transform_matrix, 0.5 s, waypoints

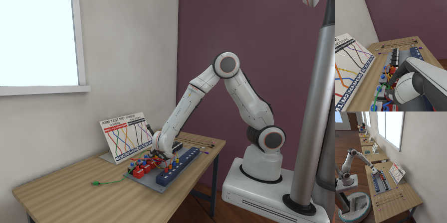R 623 82 89, 71 -4 -70, -15 -98 -9, 1, tips 20 50 177, 23 82 178, 9 64 89, -14 61 79, -31 59 72. Base. Camera 72 791 533, 52 -83 -19, -85 -53 2
matrix: 0.689 -0.151 0.708 0.623 -0.172 -0.984 -0.042 0.082 0.704 -0.093 -0.705 0.089; gripper: 0.001; thumb: 0.020 0.050 0.177; index: 0.023 0.082 0.178; middle: 0.009 0.064 0.089; ring: -0.014 0.061 0.079; little: -0.031 0.059 0.072
base: 0.000 0.000 0.000

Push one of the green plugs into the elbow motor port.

matrix: 0.685 -0.150 0.713 0.622 -0.174 -0.984 -0.040 0.082 0.707 -0.097 -0.700 0.080; thumb: 0.023 0.064 0.173; index: 0.025 0.069 0.174
